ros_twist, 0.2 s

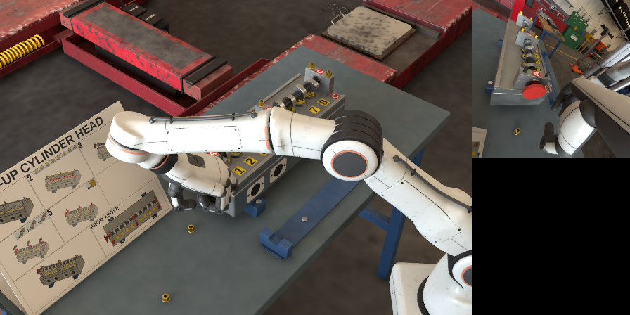R 614 -152 121, -1 0 -100, -95 -30 1, 17, tips 24 39 154, 25 94 156, 9 62 105, -14 57 94, -30 55 85. Base. Camera 478 805 1178, 5 -73 -68, -100 -7 0

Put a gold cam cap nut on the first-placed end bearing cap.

twist: {linear: {x: 0.090, y: 0.017, z: -0.174}, angular: {x: -0.02, y: 0.00, z: 0.06}}
gripper: {position: 0.017}
thumb: {thumb_x: 0.000, thumb_y: 0.000, thumb_z: 0.000}
index: {index_x: 0.000, index_y: 0.000, index_z: 0.000}
middle: {middle_x: 0.000, middle_y: 0.000, middle_z: 0.000}
ring: {ring_x: 0.000, ring_y: 0.000, ring_z: 0.000}
little: {little_x: 0.000, little_y: 0.000, little_z: 0.000}
cmd_vel: {linear: {x: 0.000, y: 0.000}, angular: {z: 0.00}}
